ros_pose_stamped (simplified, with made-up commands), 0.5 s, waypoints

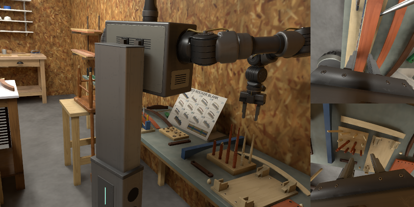R 448 -315 282, 0 0 -100, 12 -99 0, 48. L 525 579 95, 12 -4 -99, 94 -32 12, 31. Base. Camera -776 -773 667, 73 63 -27, 67 -74 5
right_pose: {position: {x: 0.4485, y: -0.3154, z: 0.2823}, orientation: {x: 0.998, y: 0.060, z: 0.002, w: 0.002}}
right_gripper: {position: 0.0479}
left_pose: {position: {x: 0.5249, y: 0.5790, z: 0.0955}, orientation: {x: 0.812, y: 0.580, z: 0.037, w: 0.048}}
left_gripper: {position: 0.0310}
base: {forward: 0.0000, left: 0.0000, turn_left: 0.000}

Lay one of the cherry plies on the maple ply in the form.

right_pose: {position: {x: 0.4496, y: -0.3151, z: 0.2821}, orientation: {x: 0.998, y: 0.060, z: 0.001, w: 0.002}}
right_gripper: {position: 0.0549}
left_pose: {position: {x: 0.5249, y: 0.5789, z: 0.0934}, orientation: {x: 0.812, y: 0.580, z: 0.037, w: 0.049}}
left_gripper: {position: 0.0480}
